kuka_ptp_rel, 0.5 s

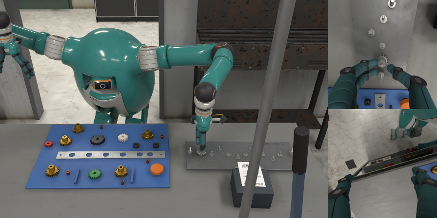R joints 137 111 -72 131 128 -108 -33, 301 -319 211, 0 0 -100, 0 100 0, 126, tips 0 -75 146, 12 74 147, -12 74 147. L joints 134 114 -110 101 -77 88 23, 411 521 67, -1 0 -100, 98 22 -1, 21, tips 0 19 145, 12 -19 147, -12 -18 146. Torso joints 389. Base. Camera 1402 625 902, -80 -20 -56, -24 97 0

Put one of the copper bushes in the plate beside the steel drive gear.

L: PTP_REL {A1 0.23, A2 -14.90, A3 4.43, A4 2.60, A5 4.69, A6 -0.95, A7 17.18}
L: GRIP(22.7)
